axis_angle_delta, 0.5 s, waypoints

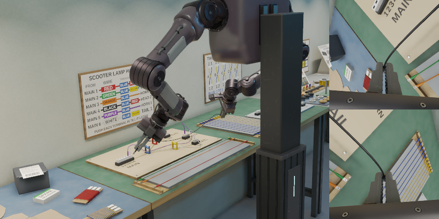R 396 -245 911, 56 -29 -78, 69 -36 63, 4. L 326 340 909, 45 44 -78, -60 -50 -63, 4. Base. Camera -939 1242 1442, 75 -62 -24, -65 -76 -5

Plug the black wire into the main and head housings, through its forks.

right position: 6.3 -0.4 1.4; rotation: 0.79 -0.38 -0.48 31.3; gripper: 0.0
left position: 6.6 -1.6 0.7; rotation: -0.70 -0.55 0.46 32.4; gripper: 0.0
base: 0.0 0.0 0.0
